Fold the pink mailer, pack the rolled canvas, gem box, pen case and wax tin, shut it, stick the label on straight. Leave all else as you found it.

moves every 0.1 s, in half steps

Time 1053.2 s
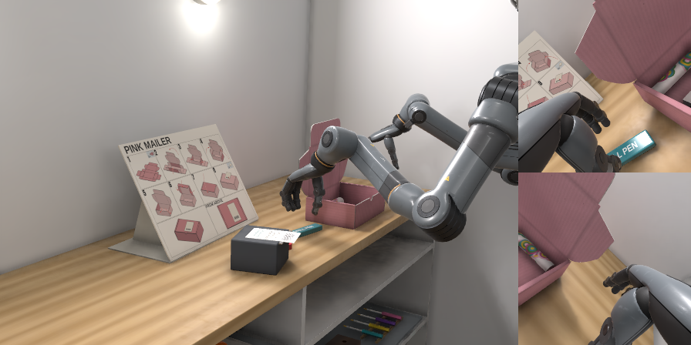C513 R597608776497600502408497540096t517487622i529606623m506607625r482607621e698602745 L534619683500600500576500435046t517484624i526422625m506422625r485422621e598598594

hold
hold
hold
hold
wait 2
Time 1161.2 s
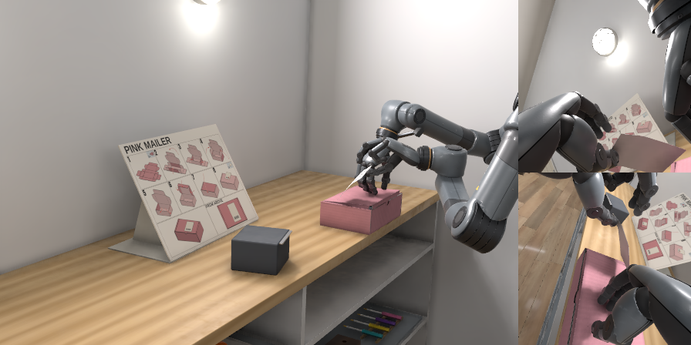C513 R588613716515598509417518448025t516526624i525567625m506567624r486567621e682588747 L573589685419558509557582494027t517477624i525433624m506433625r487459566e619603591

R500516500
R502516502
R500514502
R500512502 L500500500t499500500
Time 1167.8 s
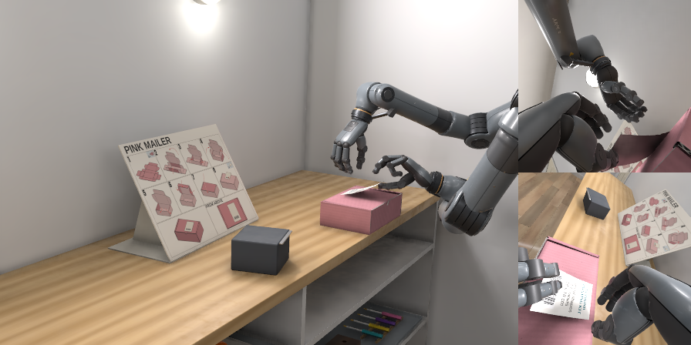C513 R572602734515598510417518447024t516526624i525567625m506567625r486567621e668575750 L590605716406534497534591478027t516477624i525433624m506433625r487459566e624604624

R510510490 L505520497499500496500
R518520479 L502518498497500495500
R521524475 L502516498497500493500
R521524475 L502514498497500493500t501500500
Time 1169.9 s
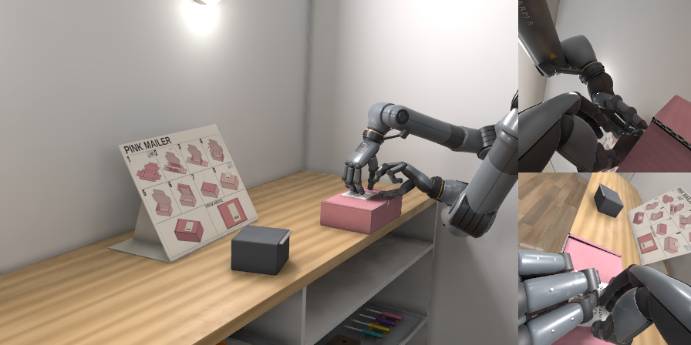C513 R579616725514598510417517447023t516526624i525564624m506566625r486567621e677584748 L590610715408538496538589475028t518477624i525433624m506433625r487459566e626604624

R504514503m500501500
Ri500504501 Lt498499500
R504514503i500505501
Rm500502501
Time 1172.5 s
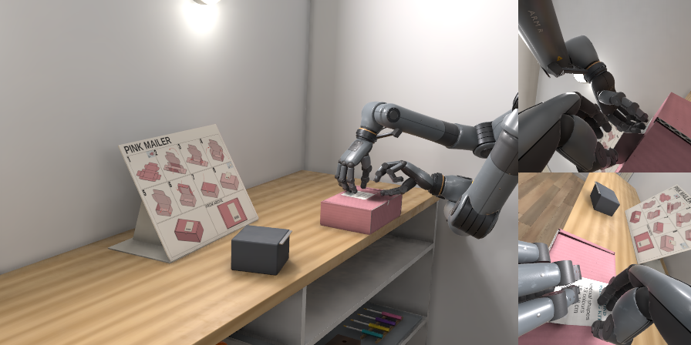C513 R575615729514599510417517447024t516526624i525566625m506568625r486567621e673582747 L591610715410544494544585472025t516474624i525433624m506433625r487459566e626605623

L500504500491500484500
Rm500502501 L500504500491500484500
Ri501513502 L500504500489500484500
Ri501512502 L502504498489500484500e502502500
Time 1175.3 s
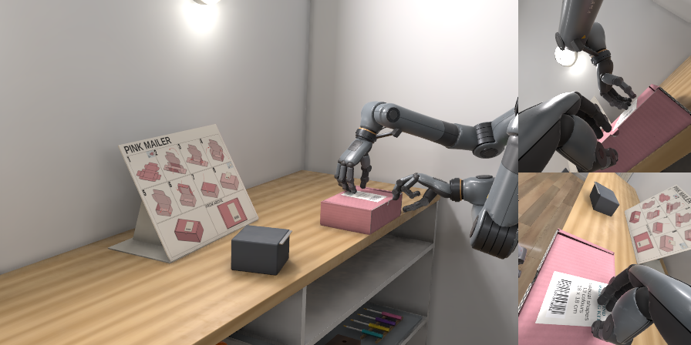C513 R575615729514599510417517447024t516526624i525567625m506567625r486567621e673582747 L603619700429568520561573469025t516474624i525433624m506433625r487459566e630608598

L499546484526516492500e477484447
Ri501511501 L492542497513508496500
L485534505
R499516504 L482524511
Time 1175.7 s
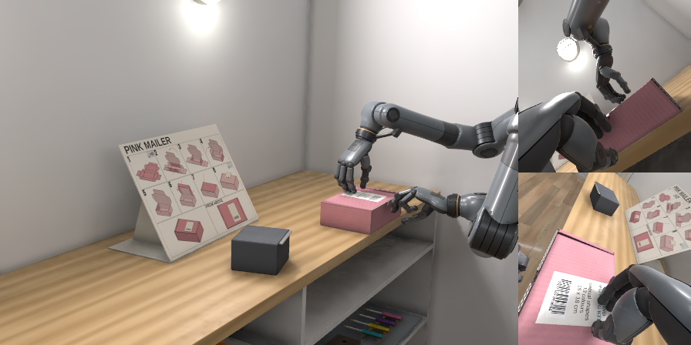C513 R575615729514599510417517447024t516526624i525567625m506567625r486567621e673582747 L602627699432567530561574472025t516474624i525433624m506433625r487459566e627606591

L477514514
L477508514
hold
Rm500501500 L493502503
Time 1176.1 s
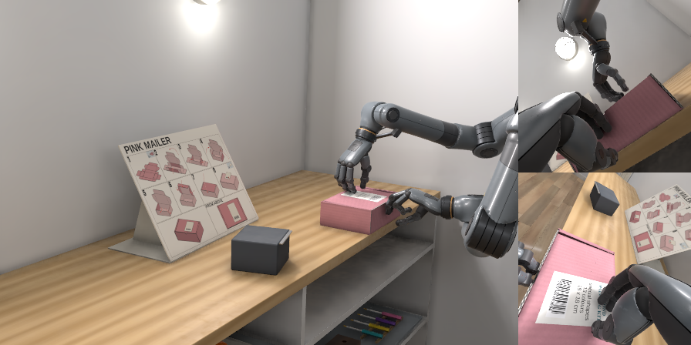C513 R574615729514599510417517447024t516526624i525567624m506567625r486567621e673582747 L599628702432567530561574472025t516474624i525433624m506433624r487459566e626606593

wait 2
R500516502 Lm500498500
R509516497i501510502
R516514493
R523516488 Lm500497501
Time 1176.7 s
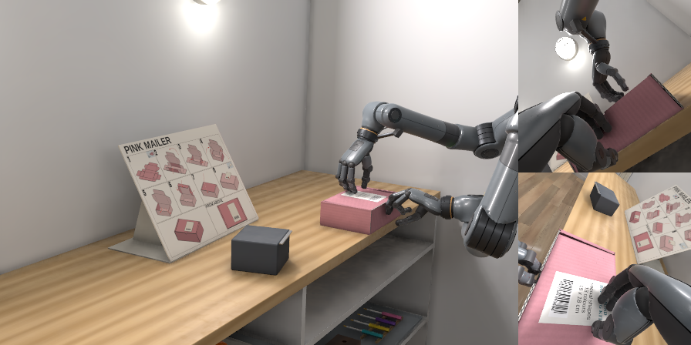C513 R576615728514599510417517447026t516526624i526570625m506568625r486567621e674583748 L599628702432567530561574472024t516475624i525433624m506434624r487459566e626606593

R525516486i501507501
R525516486
R525516486i500504501 Lm500497501
R525516486i500502501
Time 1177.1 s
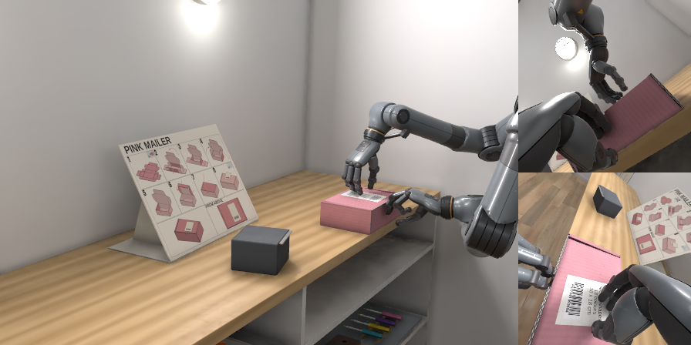C513 R580615725513599510417516447028t516526624i526573626m506568625r486567621e678585748 L599628702432567530561574472025t516475624i525433624m506434624r487459566e626606593

R525516486i500500501 Lm500496502
R525516486i500499500
R524514488i500499500
R524514488i500499500 Lm500496501
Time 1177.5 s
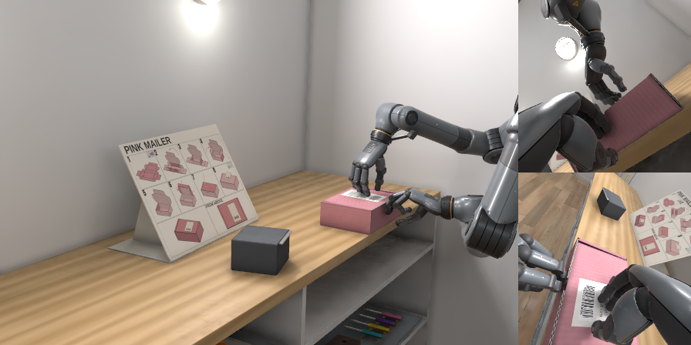C513 R585615722514599510417517447027t516526624i526571626m506568625r486567621e682587748 L599628701432567530561574472025t516475624i525433624m506433625r487459566e626606593

R524514488i500498500
R522514490i500498499 Lm500496501
R518514491
R511512494
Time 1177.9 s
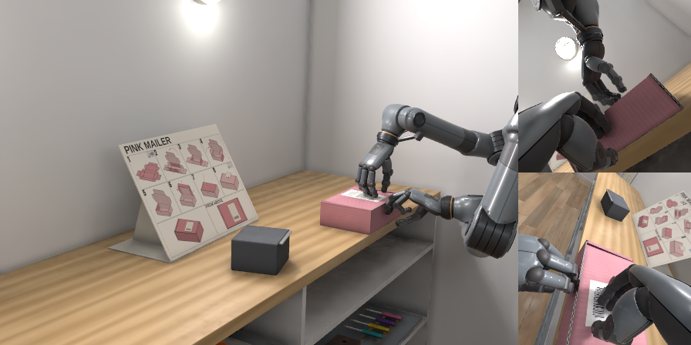C513 R589616720514599510417517447024t516526624i525567624m506567625r486567621e685588748 L599628702432567530561574472025t516475624i525433624m506433625r487459566e626606593

R506512499
R504512501
R506512499 Lm500495501
R511514496
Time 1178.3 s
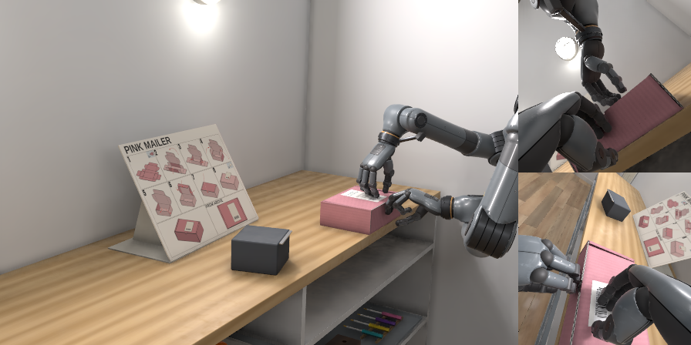C513 R590616719514599510417517447024t516526624i525566624m506567624r486567621e685588748 L599628701432567530561574472025t516475624i525433624m506433625r487459566e626606593

R513514494i500502501
R511514496
hold
Ri500503501
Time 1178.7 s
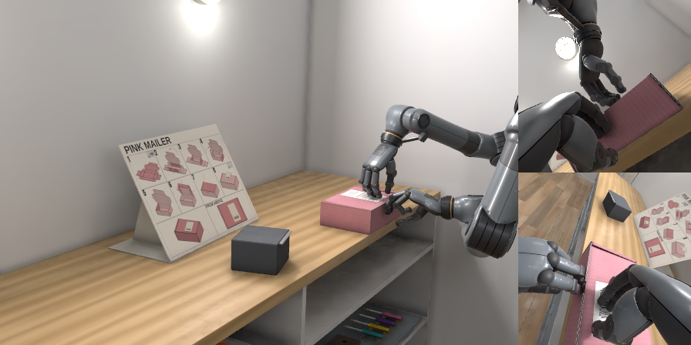C513 R591616718514599510417517447024t516526624i525566624m506567624r486567621e687589748 L599628701432567530561574472025t516475624i525433624m506433625r487459566e626606593

R504514501i500504501
Lm500496500
hold
R504510501t500497500i501508502m500504501r500503500
R504488501t500492500i501515501m500511501r499509500 Lm500495501
R501462504t500486500i502523500m500514500r499512500 L495500503
R493442517500502500500t500485500i502519499m500516500r499513500 L491500506
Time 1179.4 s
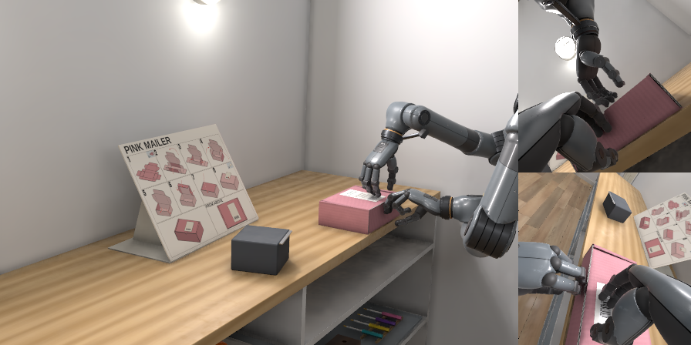C513 R592614718515598510417518447036t516522624i526575626m506573625r485573621e686588749 L598629702432567530561574472027t516475624i525433624m506430625r487459566e626606593

R486434532498506502500i501507499m500510499r499510500 L488500508m500499501
R479430551497510506500i500499500m500505500 L486500510m500500501
R472428568495512507500 L484500511m500501500
R470428578495512507500 L481500513m500502500
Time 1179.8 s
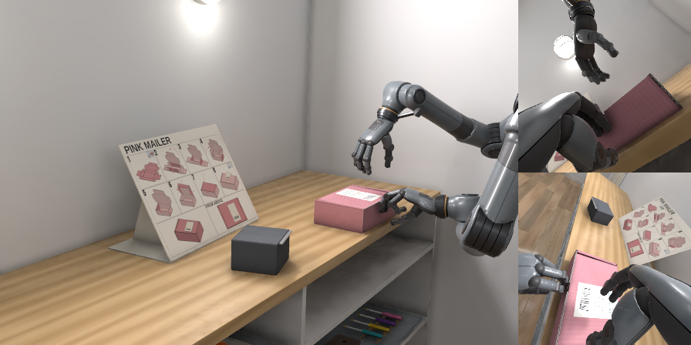C513 R587597729512599506413514452060t516509624i527586625m506586625r484585621e682582753 L595628704432567530561574472027t516475624i525433624m506429626r487459566e625606595

R470432574495510505500 L481500513m500502499
R482456544497506504500 L482500511m500502500
R494484513 L482500511m500502500
L482500511
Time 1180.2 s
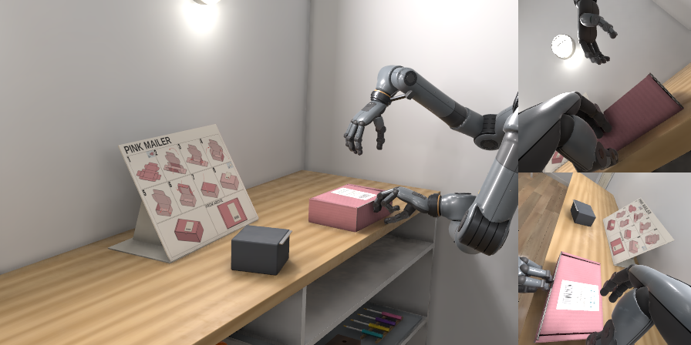C513 R583588739509599503411510456060t516509624i527585625m506586625r484585621e679577755 L591628706432567530561574472025t516475624i525433624m506432625r487459566e623606597

L482500509
L489502506
hold
Li500499501
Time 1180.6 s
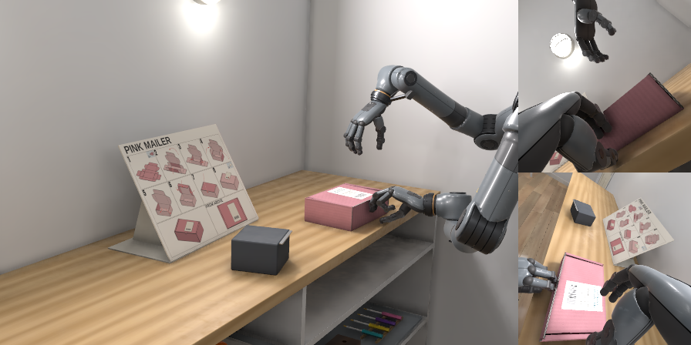C513 R583588739509599504411510456060t516509624i527585625m506586625r484585621e679577755 L589629708432567530561574472025t516475624i525433625m506433625r487459566e623605598

hold
hold
Li500498500
L500498500
L502498498
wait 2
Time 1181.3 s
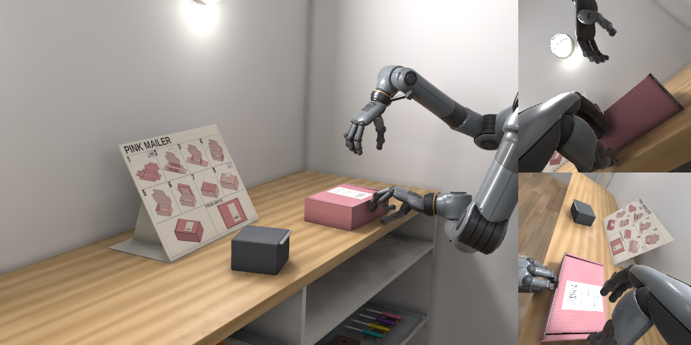C513 R583588739509599504411510456060t516509624i527585625m506586625r484585621e679577755 L589628708433568530561574472026t516475624i525431625m506433625r487459566e623605597

Li500501500
hold
L509496494t500504500i500497500m500495500
L528486481t500509500i501491500m500490500e505500485
L529476463t500514500i501485500m500485500e502496468
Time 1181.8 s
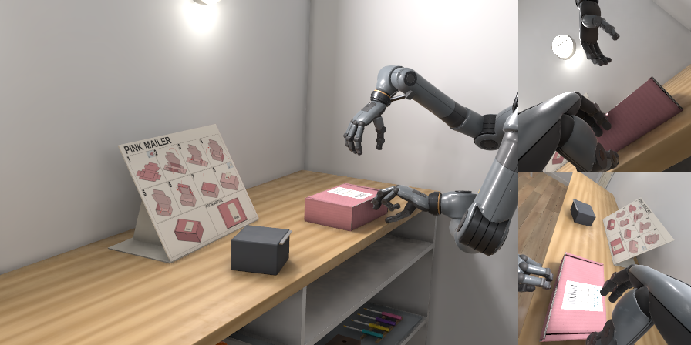C513 R583588739509599504411510456060t516509624i527585625m506586625r484585621e679577755 L593626705433568530561574472037t516480624i526427625m506426625r487459566e623605596

L503468448502500502500t500514500i501486500m500486500e493488450
L469462435e481476434
L438454426501500504500e469460421
L425450419501500504500e465448414
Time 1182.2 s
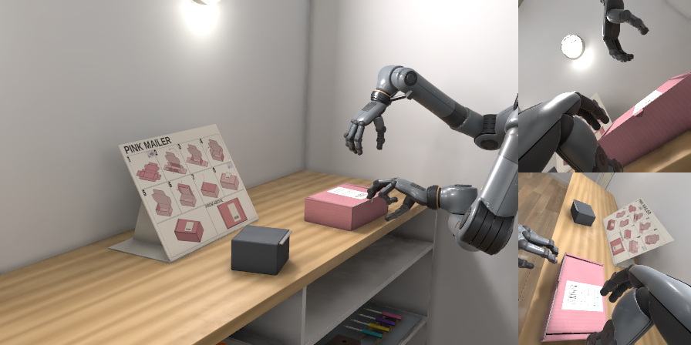C513 R583588739509599504411510456060t516509624i527585625m506586625r484585621e679577755 L587619692431566530560575472059t516491624i527415625m506415625r487459566e619600582

L421448417503498507500e467438415
L423448417503498507500e472430416
L423448417503500505500e476420418
L437458434501500504500e483430436
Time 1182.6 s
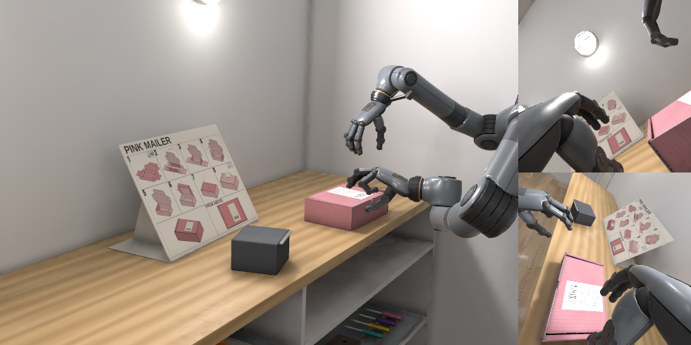C513 R583588739509599504411510456060t516509624i527585625m506586625r484585621e679577755 L570607674429563532557578474060t516492624i527415625m506415625r487459566e613584563

L468480466e493464470
Le499492494
hold
L502500502
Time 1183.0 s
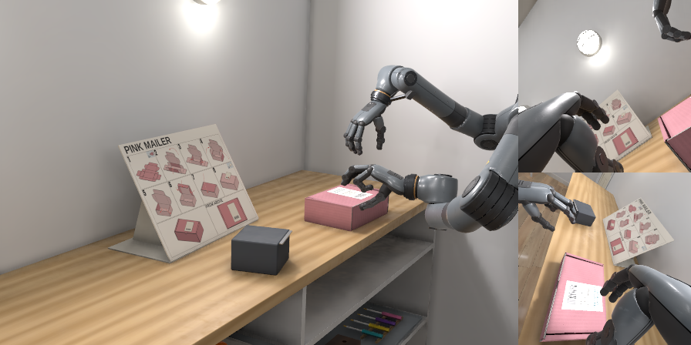C513 R583588739509599504411510456060t516509624i527585625m506586625r484585621e679577755 L565605670428562532557578474060t516492624i527415625m506415625r487459566e612580559

hold
hold
hold
hold
hold
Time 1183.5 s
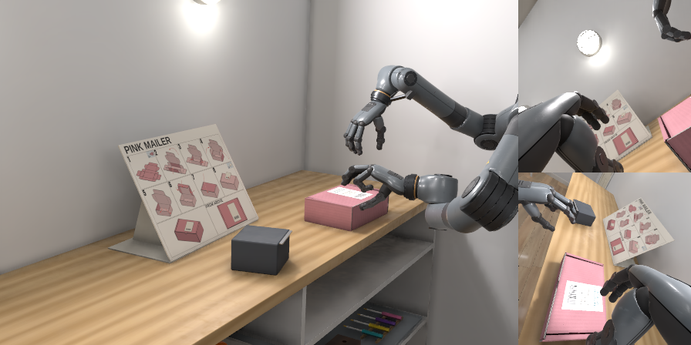C513 R583588739509599504411510456060t516509624i527585625m506586625r484585621e679577755 L565605670428562532556578474060t516492624i527415625m506415625r487459566e612580559

hold
hold
hold
hold
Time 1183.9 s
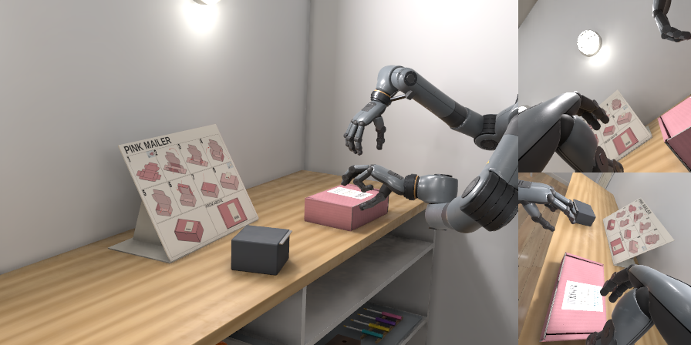C513 R583588739509599504411510456060t516509624i527585625m506586625r484585621e679577755 L565605670428562532556578474060t516492624i527415625m506415625r487459566e612580559

hold
hold
hold
hold
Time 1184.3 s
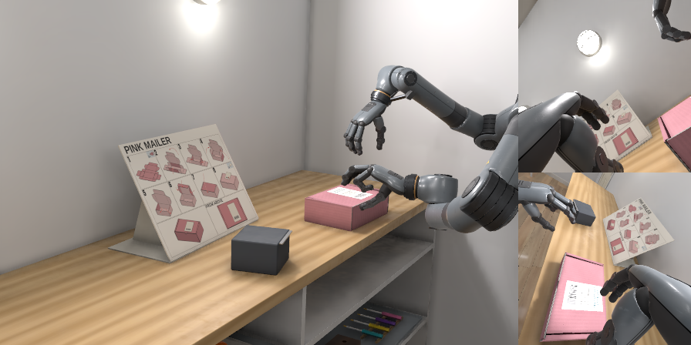C513 R583588739509599504411510456060t516509624i527585625m506586625r484585621e679577755 L565605670428562532556578474060t516492624i527415625m506415625r487459566e612580559

done
